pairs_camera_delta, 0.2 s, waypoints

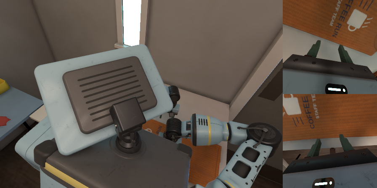R 129 298 805, -5 71 70, 96 23 -16, 61. L 158 149 965, -6 72 69, -96 -23 17, 59. Base. Camera 887, 5 -71 -70

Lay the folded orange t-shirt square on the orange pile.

R: position x=-19 y=+19 z=+12 rotation rx=-0.2 ry=+3.2 rz=+3.1 | L: position x=+16 y=+23 z=+8 rotation rx=+0.0 ry=+3.2 rz=+2.5 | base forward=+0 left=+0 turn_left=+0.0
